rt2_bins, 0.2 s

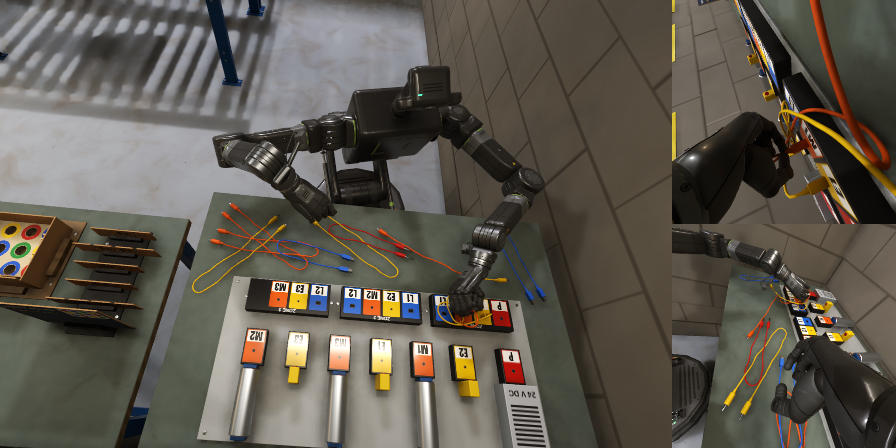R 419 -321 986, -18 19 -97, 71 70 0, 12, tips 17 28 107, 18 66 108, 6 43 74, -10 41 66, -21 39 59. L 765 34 894, 92 9 -38, -8 100 5, 0, tips 18 -38 105, 20 -51 107, 7 -44 73, -10 -40 65, -21 -39 58. Base. Camera 861 -424 1742, -45 16 -88, 20 98 8

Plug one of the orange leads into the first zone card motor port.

0 128 128 128 128 128 128 223 128 128 128 128 128 128 128 128 128 128 128 128 128 128 128 128 128 128 128 128 128 255 129 123 124 129 132 124 128 128 127 128 128 127 128 127 127 128 128 128
